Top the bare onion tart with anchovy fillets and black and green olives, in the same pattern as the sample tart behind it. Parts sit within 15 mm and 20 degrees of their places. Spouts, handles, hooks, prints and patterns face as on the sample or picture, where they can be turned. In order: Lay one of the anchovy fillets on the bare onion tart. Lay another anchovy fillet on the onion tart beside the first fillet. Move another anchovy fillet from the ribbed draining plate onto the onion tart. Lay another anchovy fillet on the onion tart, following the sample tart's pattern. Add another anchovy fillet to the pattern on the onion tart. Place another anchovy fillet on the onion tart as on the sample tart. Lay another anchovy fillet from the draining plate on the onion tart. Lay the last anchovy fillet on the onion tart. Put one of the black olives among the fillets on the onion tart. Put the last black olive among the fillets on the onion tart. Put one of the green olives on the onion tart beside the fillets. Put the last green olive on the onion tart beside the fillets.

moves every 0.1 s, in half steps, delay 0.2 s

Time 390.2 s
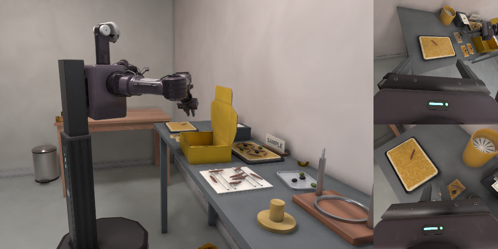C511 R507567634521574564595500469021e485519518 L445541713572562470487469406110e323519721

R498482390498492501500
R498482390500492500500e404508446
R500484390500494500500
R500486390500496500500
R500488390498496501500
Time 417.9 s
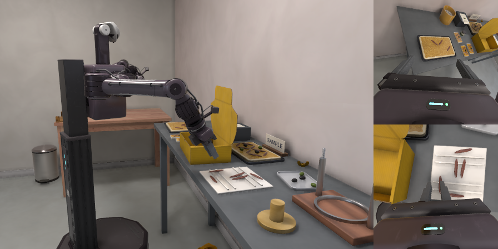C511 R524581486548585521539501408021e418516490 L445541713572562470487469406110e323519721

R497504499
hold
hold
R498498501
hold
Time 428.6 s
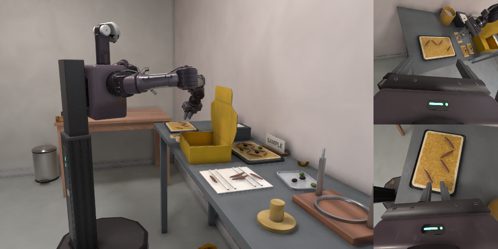C511 R501576652474578557590498545021e498510544 L445541713572562470487469406110e322519721

R520484392500532500500
R520484392502534499500
R520482392503534501500
R520482392501534502500
R520484392500534500500
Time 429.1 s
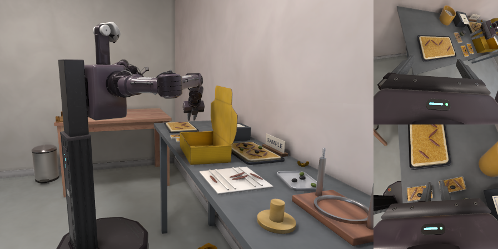C511 R507571622494577564599497513021e480516513 L445541713572562470487469406110e322519721

R522486391500534500500e412536450
R523484393500534500500e414540460
R521486394502532499500e418536469
R522488391502532499500e421530476
R524488391500534500500e426524483
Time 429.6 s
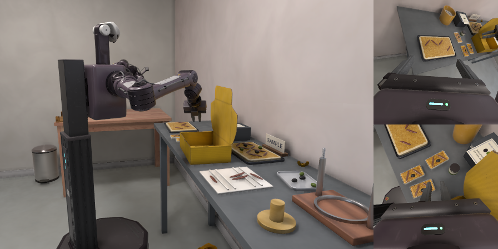C511 R513567592515576563598497480021e455526495 L445541713572562470487469406110e322519721

R525490392500534500500e435514488
R525494392500532500500e437496489
R525496392500532500500e443496493
R525496392502532499500
R524498391502532499500
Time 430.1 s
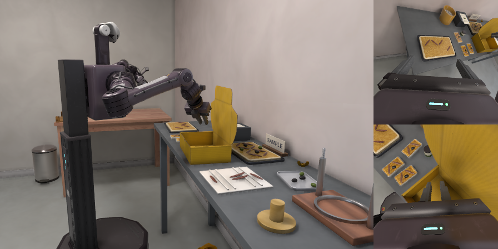C511 R520565562534575556587498450021e434531491 L445541713572562470487469406110e323519721

R524504391500530500500e468502500
R527506392500530500500e477504501
R528510393502530499500e483502501
R528514393502528499500e487500501
R528516393500526500500e494496500
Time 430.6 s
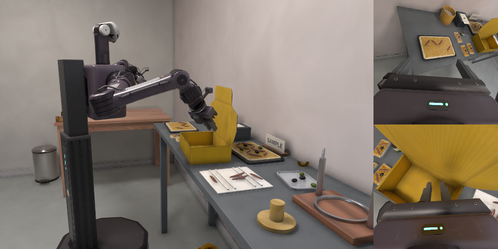C511 R528566531550574545568498427021e423531490 L445541713572562470487469406110e323519721

R528520393500526500500e500498500
R526524396499526498500e506502500
R527528398499524498500
R528532400502522499500
R528534400502522499500
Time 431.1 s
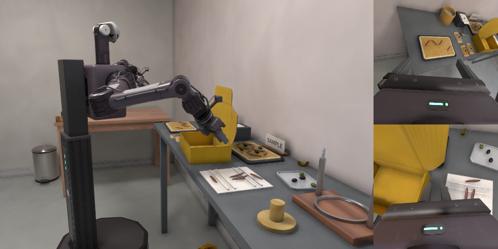C511 R536572502560574532548499412021e422531490 L445541713572562470487469406110e323519721

R523534413500520500500e526502500
R518530432499516498500
R512524456499510498500
R505518476500506500500
R501512491
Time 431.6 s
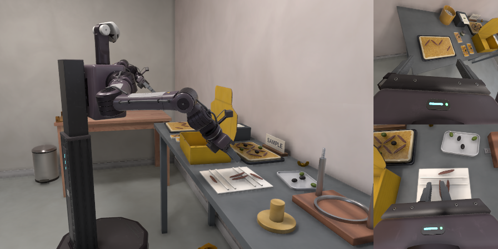C511 R543581478564573522532500405021e428530490 L445541713572562470487469406110e323519721

hold
R496500502
hold
R498498501
hold
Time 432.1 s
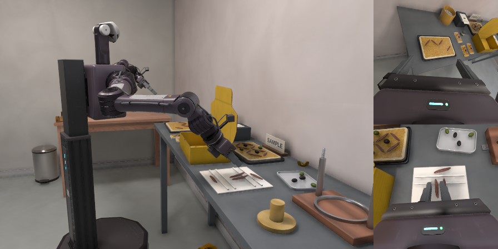C511 R544584476565573521530500405021e429530490 L445541713572562470487469406110e323519721

hold
hold
R496498502
R495498504
R496498506
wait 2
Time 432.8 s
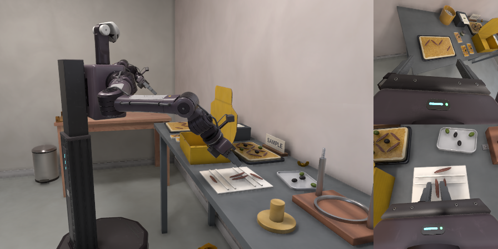C511 R543584477565573521530500405021e429531490 L445541713572562470487469406110e323519721

hold
R508512503499496498500
R516528507499492498500
R513532505500492500500
R506530504
R501522502
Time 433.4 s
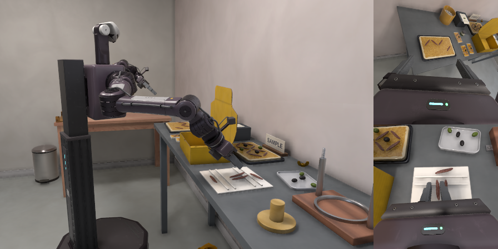C511 R545587478565573523533500406021e431531490 L445541713572562470487469406110e323519721

R498512501e503514503
Re504508500
R496500500
hold
R497498499500500500488
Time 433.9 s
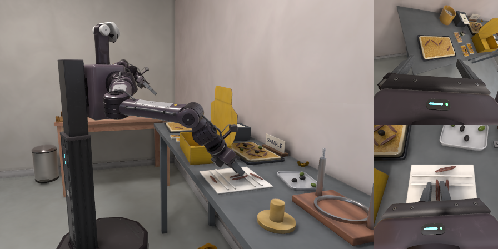C511 R547593478564573524535500406021e433533491 L445541713572562470487469406110e323519721

hold
hold
hold
hold
hold
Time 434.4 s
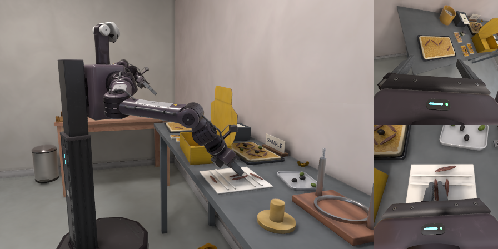C511 R547593478564573524535500406010e433532491 L445541713572562470487469406110e323519721

R498484501
R497468503
R491450515500496500500
R484436528500492500500
R471434551500486500500e477492497
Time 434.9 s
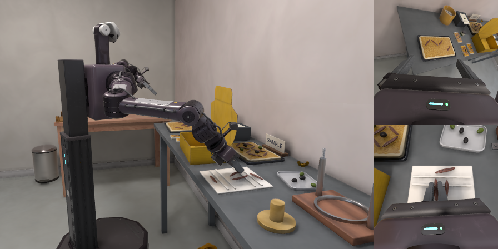C511 R547590479564573524535500406010e433531491 L445541713572562470487469406110e323519721

R463440574500480500500e471500499
R460448586500476500500e471498499
R456458592500474500500e474502500
R455464596500472500500
R456468598502472499500
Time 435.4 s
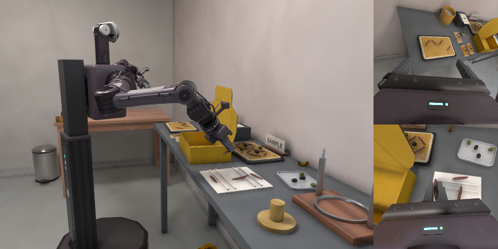C511 R539574494559574533549500413010e426529490 L445541713572562470487469406110e323519721

R456474598503472501500
R457476600501470502500e490480497
R458480602500470500500e495484498 Le503506501
R458486604500470500500e502496499
R459488601502470499500e513506499
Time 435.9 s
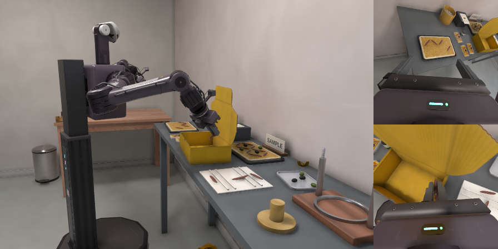C511 R527566521548574547570500428010e420527490 L445541713572562470487469406110e323520721

R459492601500470500500
R462494602500470500500
R464498601501470502500e532500500
R464502601501468502500e539502501
R466504602500468500500e548496502
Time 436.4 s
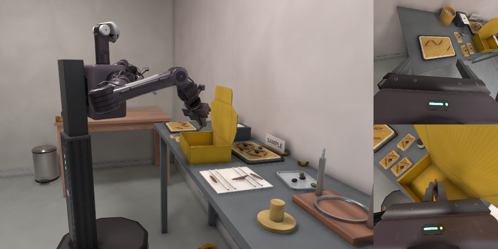C511 R517563550533574558587499451010e423527490 L445541713572562470487469406110e323519721

R466504602500470500500e554494504
R466506602502470499500e563494506
R466510602502468499500e574492511
R468510602500468500500
R469512599500470500500
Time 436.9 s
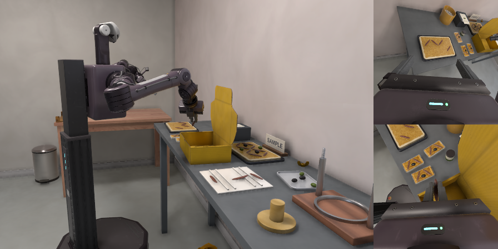C511 R507565579514574565598500479010e437526490 L445541713572562470487469406110e323519721

R470514601500470500500
R470514601500470500500
R472516600500468500500
R472516600502468499500
R472516600502470499500
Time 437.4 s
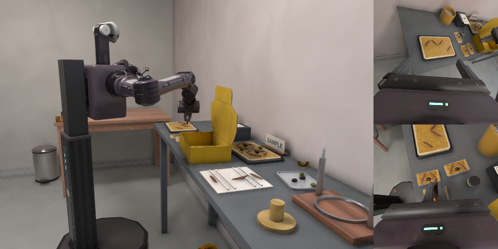C511 R499569608494575566600500509010e462521499 L445541713572562470487469406110e323519721

R474514599500470500500
R474514599500468500500e582482600
R474514599500468500500
R477514601501468497500
R474514599501468497500
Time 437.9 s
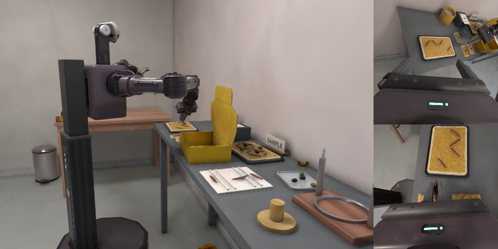C511 R492574636473575561592501539010e487516521 L445541713572562470487469406110e323519721

R474512599500470500500
R474510599500470500500
R476510599502468499500e513488635
R478512598502468499500
R478516593499470498500
